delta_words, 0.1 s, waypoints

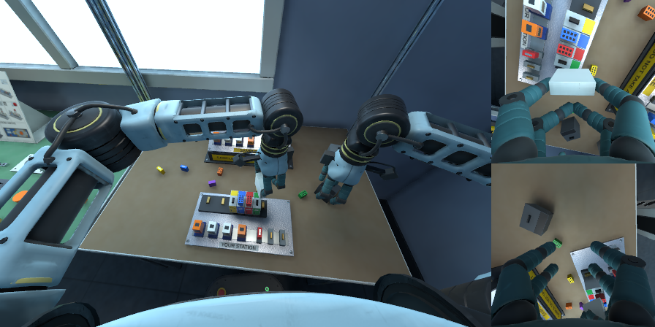R 223 391 224, -1 100 -1, -39 -1 -92, 47, tips 18 -31 131, 19 32 131, -19 31 131, -19 -31 131. L 62 395 249, 0 100 -1, -21 1 98, 47, tips 19 31 131, 19 -33 131, -19 -5 124, -19 6 124. Base. Camera 552, 0 78 62, 100 0 0

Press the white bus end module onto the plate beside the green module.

R right 40 down 1 away 8 cw 46 tipright 1 open 1t500500500i500500500m500500500r500500500 L right 16 down 15 near 23 cw 17 close 14t500471490i500545480m500514492r500486491 B500500500
